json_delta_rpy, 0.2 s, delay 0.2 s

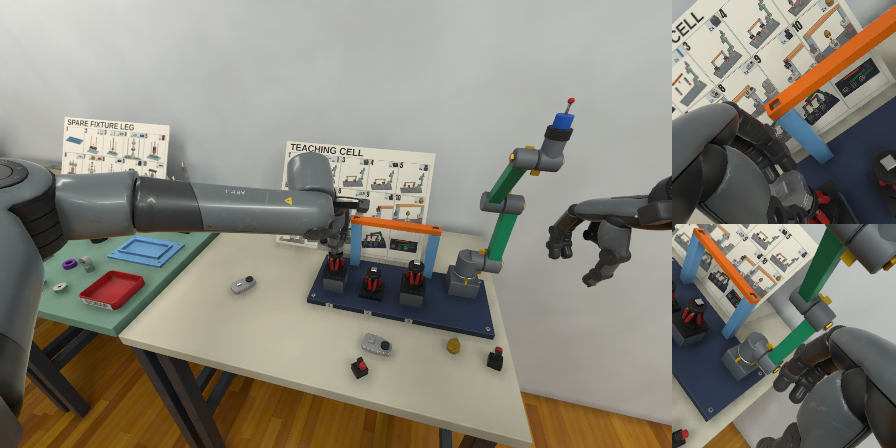R 573 -218 254, 0 1 -100, 92 38 0, 43, tips 17 17 123, 26 76 125, 6 76 124, -13 40 67. L 661 179 147, -1 -2 -100, -100 -5 1, 29, tips 17 -23 123, 26 -69 125, 6 -69 124, -14 -43 57. Base. Head 17 33. Camera 136 25 552, 80 24 -55, 29 -96 0

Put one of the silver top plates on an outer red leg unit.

{"left": {"position": {"x": 0.2, "y": 0.3, "z": -2.7}, "grip": 0.15}}
